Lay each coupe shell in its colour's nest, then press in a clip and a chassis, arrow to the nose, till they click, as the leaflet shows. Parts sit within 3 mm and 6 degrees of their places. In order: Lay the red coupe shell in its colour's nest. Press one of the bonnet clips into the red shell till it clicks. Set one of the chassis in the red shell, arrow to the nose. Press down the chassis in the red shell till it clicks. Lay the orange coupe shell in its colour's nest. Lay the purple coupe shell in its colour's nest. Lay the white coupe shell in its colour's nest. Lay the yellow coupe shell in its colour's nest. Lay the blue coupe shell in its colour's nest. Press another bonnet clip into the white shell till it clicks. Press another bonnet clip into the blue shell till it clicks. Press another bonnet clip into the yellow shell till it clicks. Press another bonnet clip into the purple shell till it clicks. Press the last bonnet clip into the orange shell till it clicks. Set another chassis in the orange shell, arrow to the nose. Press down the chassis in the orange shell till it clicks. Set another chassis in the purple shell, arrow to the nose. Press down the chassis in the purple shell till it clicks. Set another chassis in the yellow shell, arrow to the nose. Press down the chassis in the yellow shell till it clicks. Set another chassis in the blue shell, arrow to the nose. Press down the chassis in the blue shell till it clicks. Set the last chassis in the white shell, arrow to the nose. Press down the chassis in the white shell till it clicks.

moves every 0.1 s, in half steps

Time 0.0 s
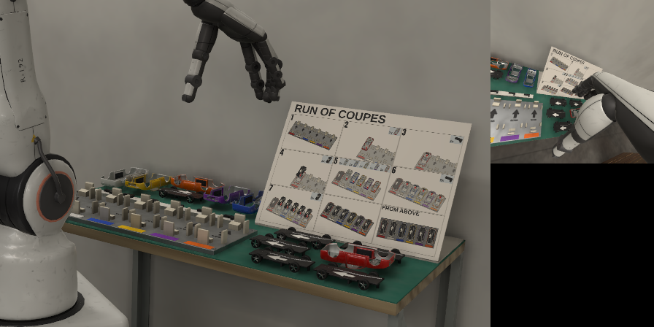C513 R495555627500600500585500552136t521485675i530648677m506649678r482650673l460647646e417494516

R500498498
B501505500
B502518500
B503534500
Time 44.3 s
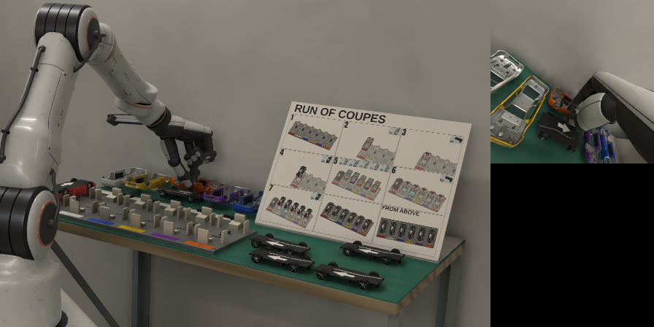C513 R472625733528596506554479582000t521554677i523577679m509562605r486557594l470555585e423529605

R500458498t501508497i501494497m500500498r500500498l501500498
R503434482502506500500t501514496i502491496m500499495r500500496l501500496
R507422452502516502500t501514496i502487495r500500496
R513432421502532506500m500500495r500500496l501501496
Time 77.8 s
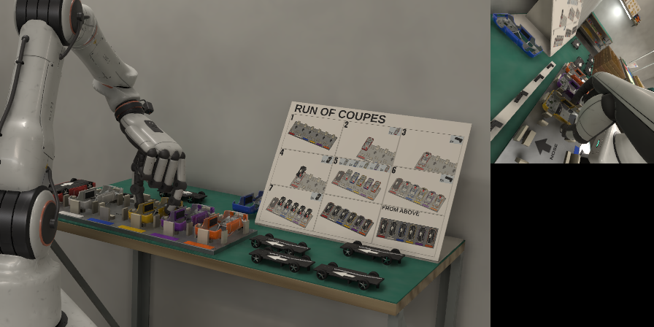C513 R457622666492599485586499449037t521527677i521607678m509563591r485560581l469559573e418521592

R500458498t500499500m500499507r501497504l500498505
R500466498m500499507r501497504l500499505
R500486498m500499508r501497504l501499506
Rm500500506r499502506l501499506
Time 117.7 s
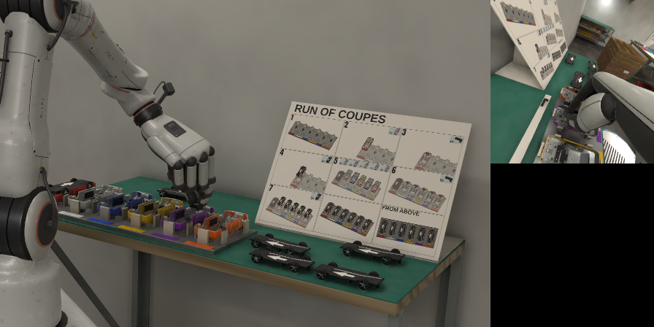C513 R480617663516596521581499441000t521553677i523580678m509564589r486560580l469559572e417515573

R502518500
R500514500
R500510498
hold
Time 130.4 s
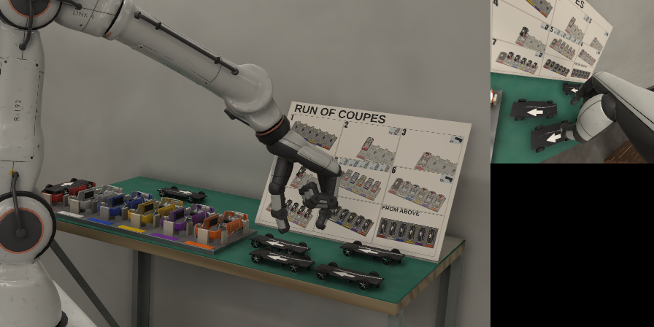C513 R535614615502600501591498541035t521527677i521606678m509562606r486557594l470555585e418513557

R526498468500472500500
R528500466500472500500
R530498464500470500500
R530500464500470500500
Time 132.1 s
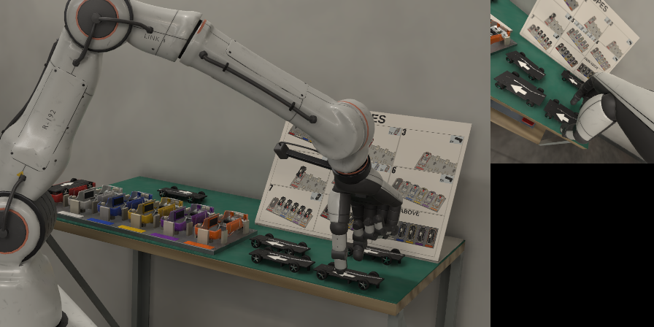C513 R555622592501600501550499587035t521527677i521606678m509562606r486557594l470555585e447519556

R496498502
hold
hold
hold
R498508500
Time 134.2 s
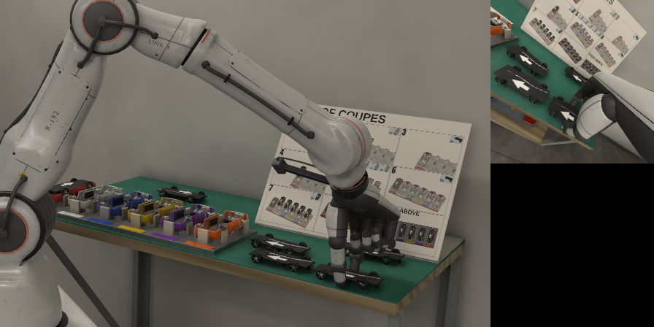C513 R555629592501600501550499587025t521534676i522599678m509561601r486557590l470556581e449520556

R498486500m500500495r500500496
R498464500m500500496r500500496l501501497
R490440507500510500500m500500496r500501496l500501497
R475422520500526500500m500500496r500501496l500501497
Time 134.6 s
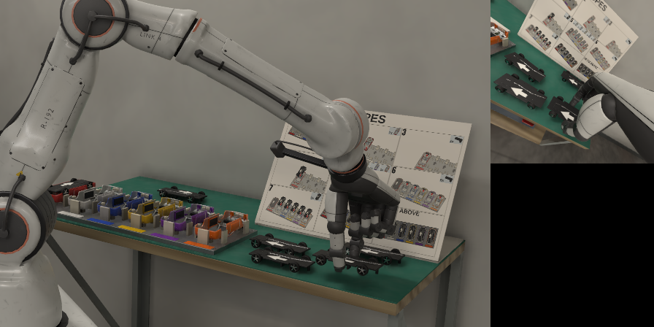C513 R553620594500600501555499584025t521534677i522599678m509561595r486558585l470558576e445519556

R460428534500538500500
R451458541498540500500m500501496r499501496l500501497
R449486545498538500500
R451494543498536500500
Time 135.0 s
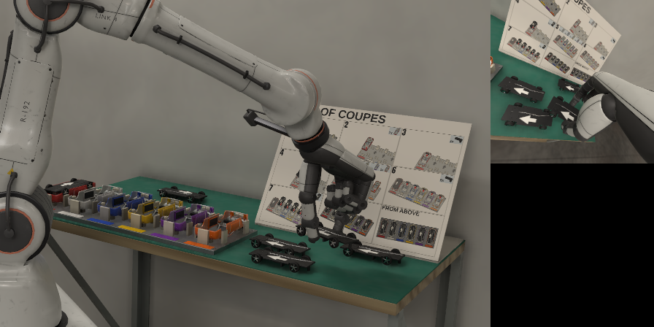C513 R543612603501600500577499564025t521534677i522599678m509562590r486559581l469559573e427514557

R458494535500534500500m500502498r500502499l500501499
R462496532500530500500
R466498530500528500500
R466500528500528500500
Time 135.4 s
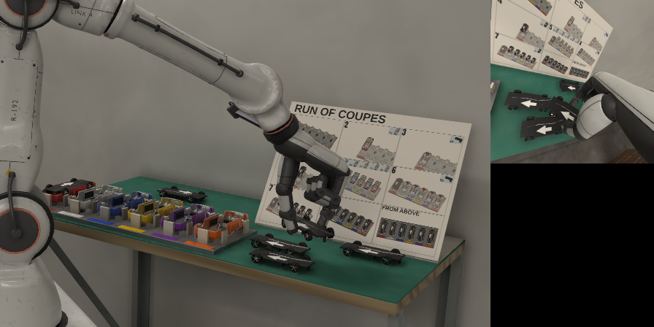C513 R535612609501600500590499544026t521534677i522599678m509564589r486560580l469560572e417513556

R466500528500530500500r499501499
R468498528500530500500
R468498528500530502500
R468498528498530502500
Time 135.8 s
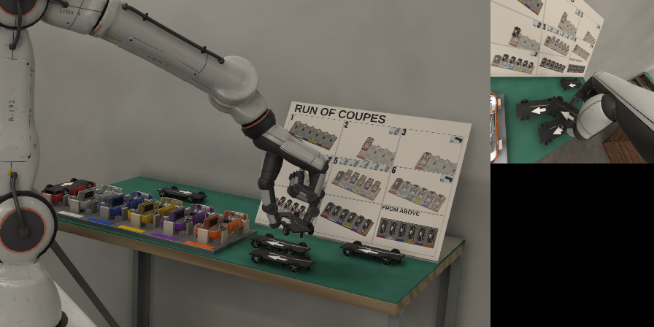C513 R528612616501600500597499523026t521534677i522599678m509564589r485561579l469560572e412513554

R468500528498530500500
R462500534500534500500
R451500543500544502500
R443500550498550502500
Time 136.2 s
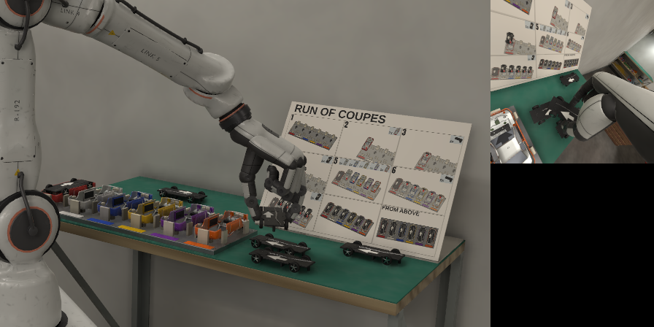C513 R519612624501600500600499493026t521534677i522599678m509564589r485561579l469560572e413513554

R432500562498556500500
R421500571500558502500
R419502573500550504500
R421506569498536504500
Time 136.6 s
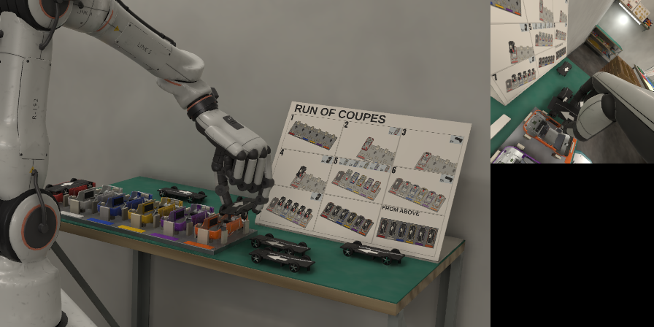C513 R502612639503600500589497455026t521534677i522599678m509564589r485561579l469560572e419513564

R439512552498520504500
R460516534
R481512515
hold
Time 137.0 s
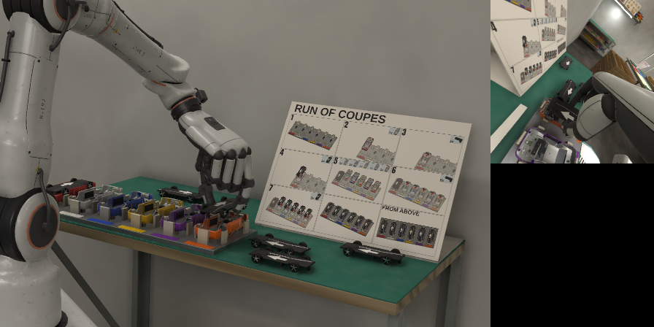C513 R495614646502600499587497450026t521534677i522599678m509564589r485561579l469560572e421514571

R498500498
hold
hold
Rt502515497i501485497
R500498496
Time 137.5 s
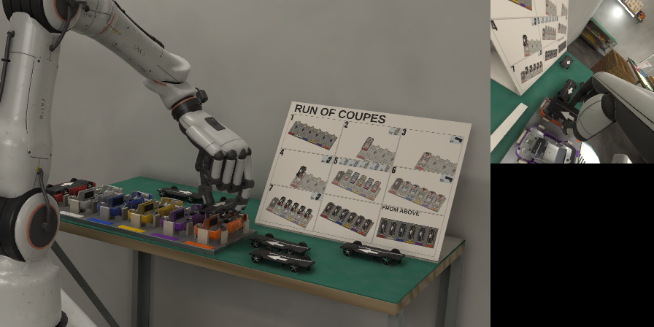C513 R495614646501600499587498451026t521534677i522599678m509564589r485561579l469560572e421514571

hold
R500500496
hold
hold
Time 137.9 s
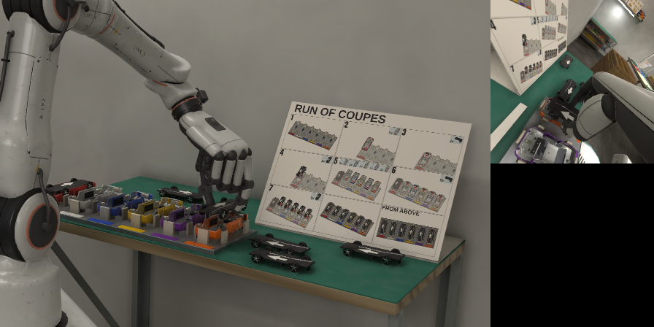C513 R495614645501600499587499451026t522534677i521599678m509564589r485561579l469560572e421514570

hold
R500506498
R500512498500498500500
R500516498
R500514498
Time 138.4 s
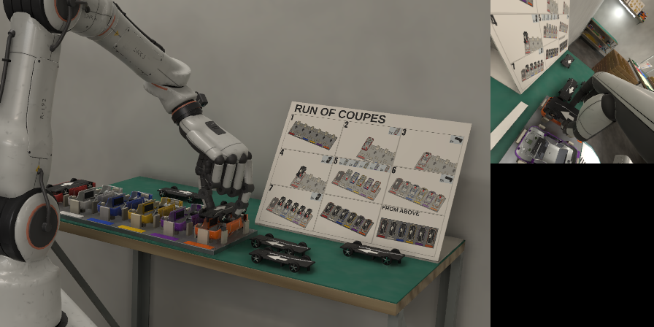C513 R495617645501600499587498451026t522534677i521599678m509564589r485561579l469560572e421514571

R500512498
R500508498
hold
hold
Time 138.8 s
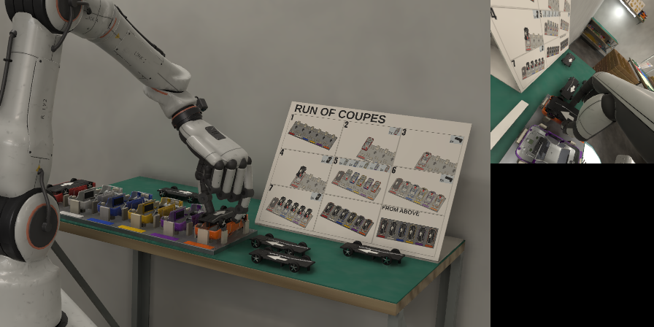C513 R495619645501600499587499451026t522534677i521599678m509564589r485561579l469560572e421515572

hold
Rt500508499i501493499
Rt500499500i500499500
Ri500501500
Rt500499500i500501500
Rt500499500i500502500
Rt500498500i500503500
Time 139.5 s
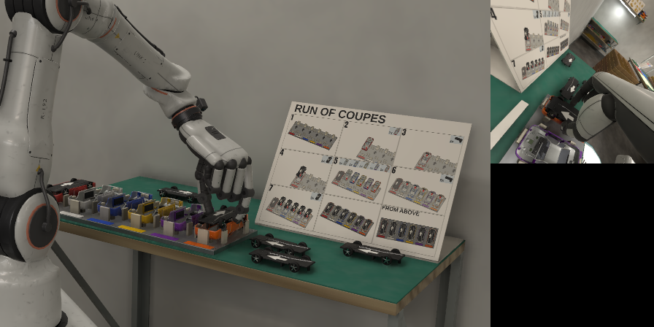C513 R495619645501600499587498451030t522532677i521601678m509564589r485561579l469560572e421515572

Rt500497500
Rt500498500m500499505r500499502l501498503
Rm500498510r500499505l500498504
Rm500497511r501496507l501497508
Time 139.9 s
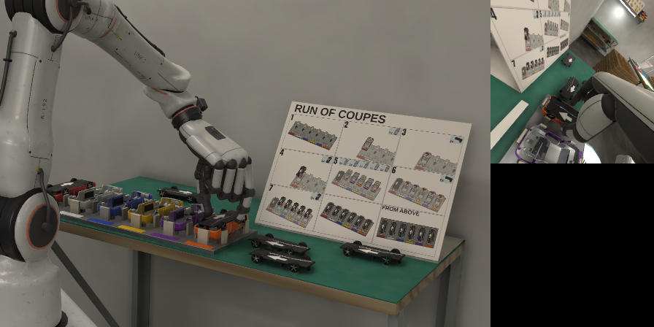C513 R495619645501600499587498451032t522529677i521604678m509563594r486559582l469558575e421515572

R498492500m500499510r500498508l501499504
R496478500502500502500r500500506
R488470505505500508500i500499500r500500506l500500502
R473476512511500517500m499501502r500500503
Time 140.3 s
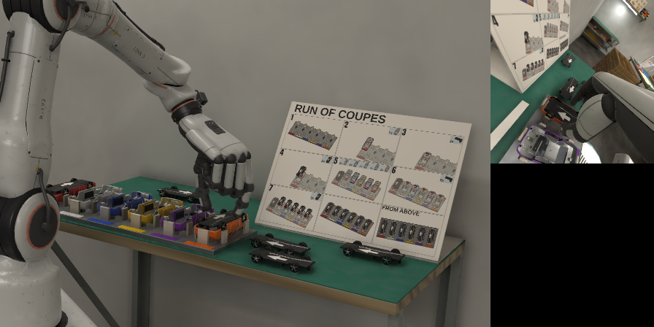C513 R494615646498600501587502451032t522529677i521604678m509562603r486558591l469557580e420514570

R467488516511500519500r500500503l500500502
R473498514509500515500l501500502
R483504509505500508500m500500501r500500501l501500502
hold
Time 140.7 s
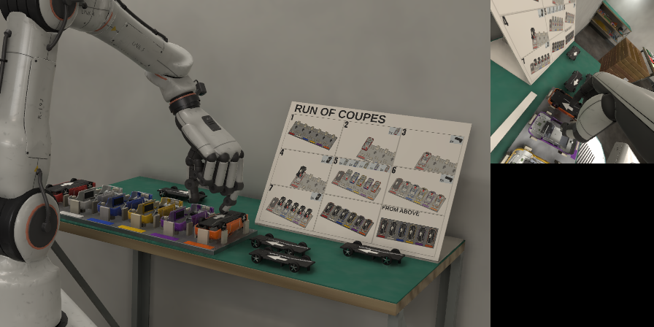C513 R487614650488599507587513452032t522529677i521604678m509562605r486558594l469557583e420514569

Rl500499502
R500498498
hold
R500502498l501500500
R500508496l501500500
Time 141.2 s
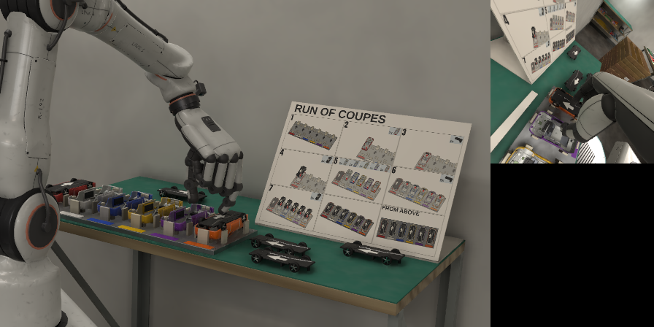C513 R487615650488599507587514452032t522529677i521604678m509562605r486557594l470556584e420514569

R500514496
R500516496
R500518496
R498524498i500501500
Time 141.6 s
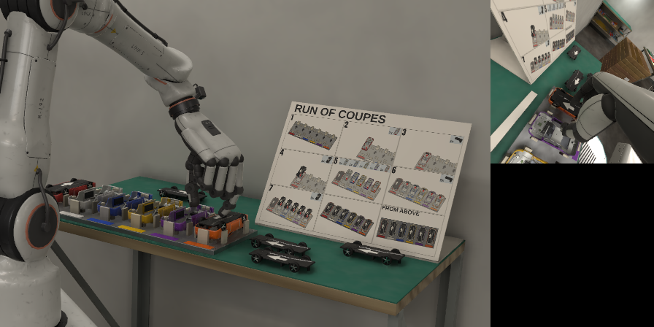C513 R488617649489599507587513452030t522529677i521601678m509562605r486557594l470556584e420514569

R496524500
R496524500i500504501
R496512500
R496492500
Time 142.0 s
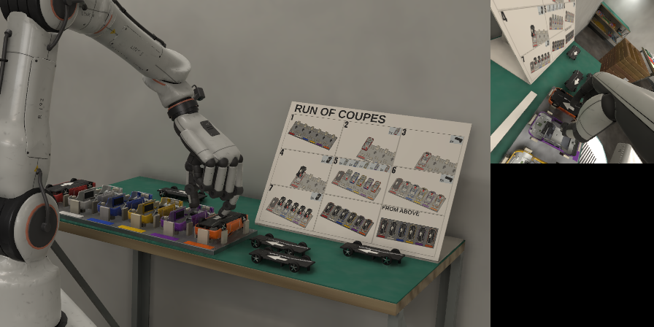C513 R488617649490599507587512452031t522529677i521602678m509562605r486557594l470556584e420514569

R498484500i500505501
R500486498i500502500
Ri500499500
hold
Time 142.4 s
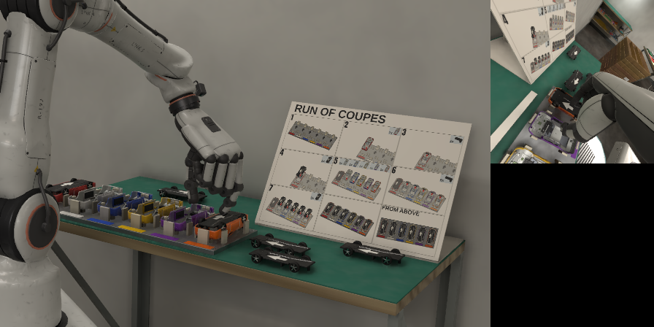C513 R487615650488599507587514452032t522529677i522604678m509562605r486557594l470556584e420514569

hold
R525494492500498500500t500498500i500501500
R553490485500492500500
R584492475502476498500
